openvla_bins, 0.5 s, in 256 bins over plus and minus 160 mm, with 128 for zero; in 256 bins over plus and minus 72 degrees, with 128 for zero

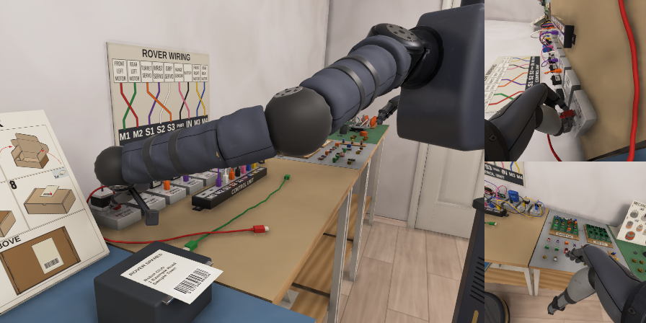R 583 -151 1247, -26 97 0, -72 -19 66, 96, tips 15 -12 123, 21 106 124, 4 106 125, -13 107 122, -28 104 102. L -284 94 742, -66 52 54, -46 29 -84, 2, tips 14 -35 124, 16 -59 125, 6 -45 64, -10 -43 57, -22 -41 52. Base. Camera 335, 2 -97 -25

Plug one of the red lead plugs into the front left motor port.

128 128 128 128 128 128 255 128 128 128 128 128 128 128 128 128 128 128 128 128 128 128 127 134 128 130 126 127 0 130 118 121 130 137 120 128 128 128 128 128 128 127 127 127 128 128 128
